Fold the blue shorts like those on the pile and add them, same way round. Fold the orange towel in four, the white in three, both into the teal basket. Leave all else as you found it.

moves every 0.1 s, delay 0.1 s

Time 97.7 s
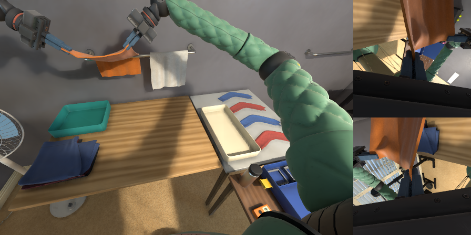C544 R449536398428563470563577510003e599548374 L400537388577563501563423514003e318523268

R506460483495500499500 L506461482495500499500
R507462484496500499500 L506462483496500500500
R507462483496500499500 L507461483496500499500
R508466481496500499500e495485500 L509465481496500499500
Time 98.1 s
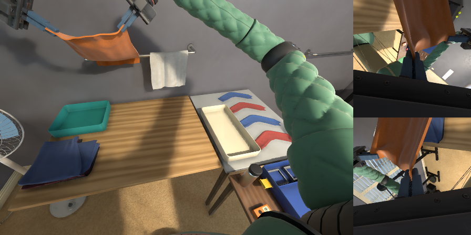C544 R451519391430562466565576505003e598540374 L402520381578562496561424520003e318518266

R511473475496500500500 L511473475496500499500
R515482470497500500500 L515483470497500499500e499496494
R521494469498500500500 L521494469e497499491
R526505470 L526504470499500500500e497502493
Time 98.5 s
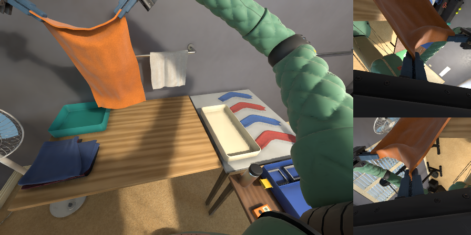C544 R457512379430561463565576502003e605537372 L408513369579561494561424523003e317516260

R528512473 L528511473
R528516475 L528516475
R525521478 L524521478
R522525480 L522525480
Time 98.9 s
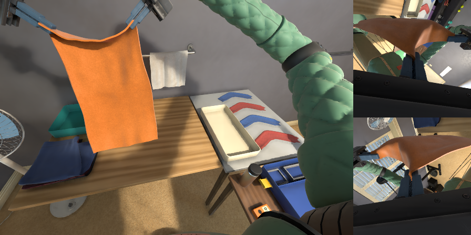C544 R468520369430561463565576502003e617543368 L419520358579561493561424523003e314519256

R520529482e522518490 L520529482
R519532484e522519489 L518531485e497510499
R516531487e518520491 L515531488e498508501
R513528491e513518493 L513527491e499507503
